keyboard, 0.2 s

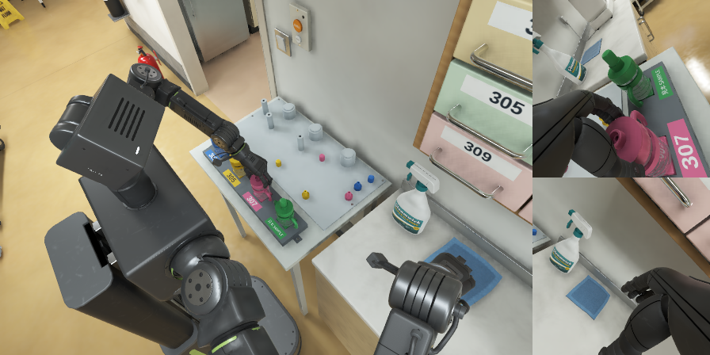R 204 620 187, 0 100 0, 80 0 60, 81, tips 13 -10 103, 18 89 104, 3 90 105, -11 90 102, -24 88 86. L -162 905 642, -1 100 0, -85 -1 52, 51, tips 12 -8 105, 20 -70 105, 5 -72 105, -8 -34 52, -17 -33 47. Base. Camera 1009, -12 80 58, 99 15 0

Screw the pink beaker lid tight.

L> e18 x15 thumb 0 -1 -1 ring 0 0 -1 little -1 0 -1
